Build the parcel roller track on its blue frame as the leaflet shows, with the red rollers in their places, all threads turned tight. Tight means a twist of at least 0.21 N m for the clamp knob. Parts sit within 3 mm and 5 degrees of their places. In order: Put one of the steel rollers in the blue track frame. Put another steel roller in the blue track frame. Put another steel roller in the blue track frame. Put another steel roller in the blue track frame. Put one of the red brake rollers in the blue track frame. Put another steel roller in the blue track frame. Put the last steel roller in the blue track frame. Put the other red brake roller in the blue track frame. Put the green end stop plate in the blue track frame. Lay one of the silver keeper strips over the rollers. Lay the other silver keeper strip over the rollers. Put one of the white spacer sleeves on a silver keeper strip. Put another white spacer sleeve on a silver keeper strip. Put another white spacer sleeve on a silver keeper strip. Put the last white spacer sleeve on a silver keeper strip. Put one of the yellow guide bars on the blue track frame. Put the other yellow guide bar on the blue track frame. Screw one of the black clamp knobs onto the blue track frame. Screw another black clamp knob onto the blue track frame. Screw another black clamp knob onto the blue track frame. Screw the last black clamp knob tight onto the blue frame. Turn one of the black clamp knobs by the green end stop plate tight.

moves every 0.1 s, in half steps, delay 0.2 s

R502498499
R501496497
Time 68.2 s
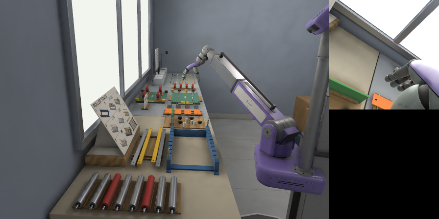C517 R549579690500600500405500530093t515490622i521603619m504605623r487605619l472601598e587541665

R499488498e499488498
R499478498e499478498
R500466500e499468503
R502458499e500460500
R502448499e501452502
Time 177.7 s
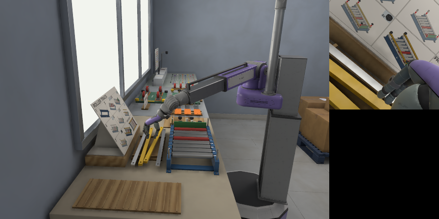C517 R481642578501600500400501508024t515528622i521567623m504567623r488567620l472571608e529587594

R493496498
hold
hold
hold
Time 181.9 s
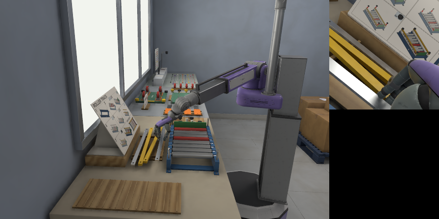C517 R498642575499599490400499500014t517534621i522563623m504563622r488561619l473560608e546587599

R583410494502500499500
R602430494503500501500
R615452493
R621474493503498501500r501494498
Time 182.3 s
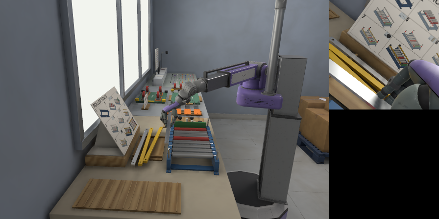C517 R510620574499599490400499500015t516534621i522563623m504563622r487562620l473560608e558569600

R625490492
R627500491
R627504491502500499500
R625504492
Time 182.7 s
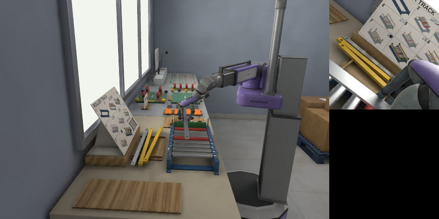C517 R534614573498600491400498500015t516533621i522563623m504563622r488561620l473560608e580564599

R619504492502498499500
R599512495
R569524496
R538534499
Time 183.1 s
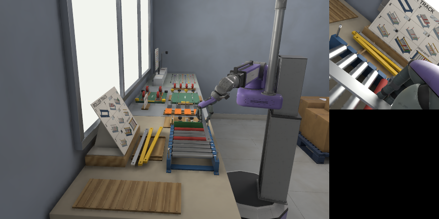C517 R558615571497600492400497499015t516533621i522563623m504563622r488561620l473560608e602565599

R517536500
R507528502
hold
R501502502500500500500
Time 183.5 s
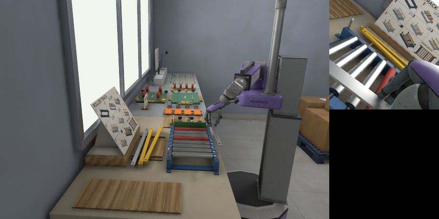C517 R568621570497600493400497499015t516533621i522563623m504563622r488561620l473560608e610569599

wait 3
R499496503
R497496503
hold
hold
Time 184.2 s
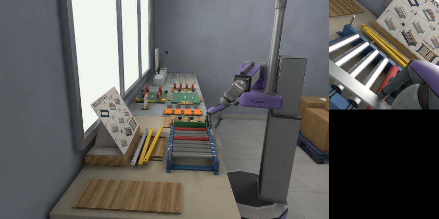C517 R569623570497600493400497499015t516533621i522563623m504563622r488561620l473560608e610571599

hold
R501506502500502500500
R501512502497504499500
R500514500497504499500
R499512503497504499500
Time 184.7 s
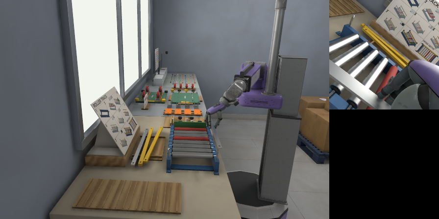C517 R568623570497600493400497499015t516533621i522563623m504563622r488561620l473560608e610571599

R499512503
R501510502
R501510502
R501508502
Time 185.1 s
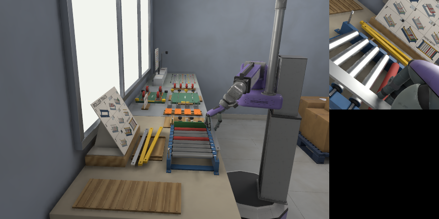C517 R568627570498600491400498502015t516533621i522563623m504563622r488561620l473560608e610574599

hold
Rt500525489m501495499
hold
hold
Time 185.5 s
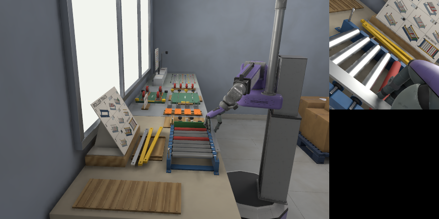C517 R568629570498600491400498502015t516533621i522563623m504563622r488561620l473560608e610575599

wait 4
R501502502498500501500
R501504502496500500500
R501506504
R500504504496500500500
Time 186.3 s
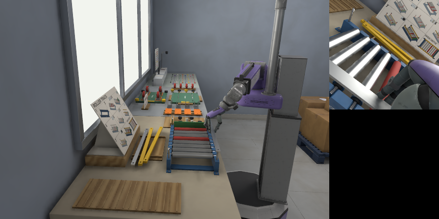C517 R568629570498600491400498502015t515533621i522563623m505563623r488561620l473560608e610576599

hold
R501500502
hold
R501498502
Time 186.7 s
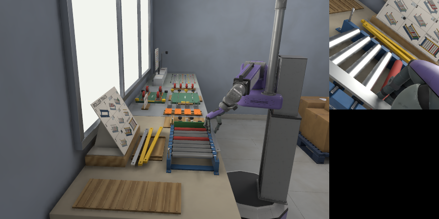C517 R568630570498599488400498502015t515533621i522563623m505563623r488561620l473560608e610577600

hold
R501504502
R501516502
R501528502
R501534502
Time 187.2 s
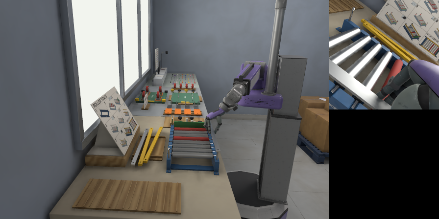C517 R568631570498599488400498502015t515533621i522563623m505563623r488561620l473560608e610577600

R501532502503500501500t500513496i499491498m500498499r500497499
R501526502t499500500i500499500m500500499r500501500
R501518502500500500500t500499500i500501500m500501500l500501500
Rr500501500
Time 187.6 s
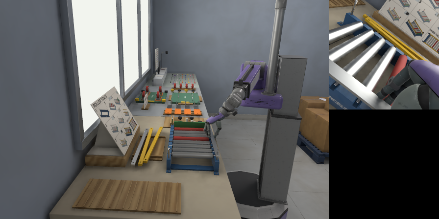C517 R568638570498599489400498502015t515532622i522563623m505563623r488561620l473560608e610583600

Rt500500499i500501500m500502501r500501500l500502500
Rt500500499i500501500m500503501r500502500l500502500
Rt500496500i500505500m500507502r500505500l500507500
Rt500495500i500506500m499509502r500506500
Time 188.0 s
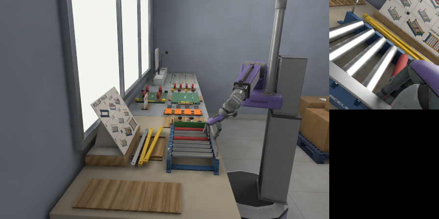C517 R568639570497599489400497502019t515530622i522565623m505563621r488563620l472562608e610584600

Rt500496500i500503499m499510502l500507500
Ri499500499m498511502
Ri499499500m498511503
Rm498511503
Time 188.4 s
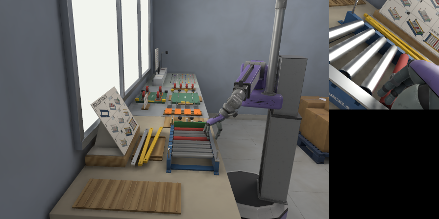C517 R569639570497599489400498502026t515526621i522569623m505565621r488569620l472570608e610584600

Rt500500501m499510504l500501500
Rm499510504
Ri500498500m499509503r500498500l500503500
R491494505t500503500m500500501l500499500
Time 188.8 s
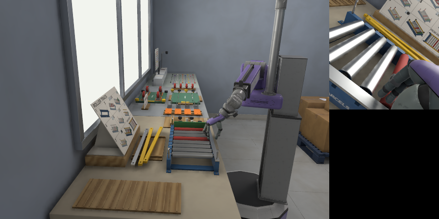C517 R569639570497599489400497502028t515526622i521569623m504569622r488569620l472571608e610584600

R479480506500500496500t500504499i500497500m500501501l500497500
R444476510502502495500t501511497i500494499m500497499
R408482515502502493500t499500500i500501500m500497500l500499500
R380490521503502490500t499498501i500502500m500497500
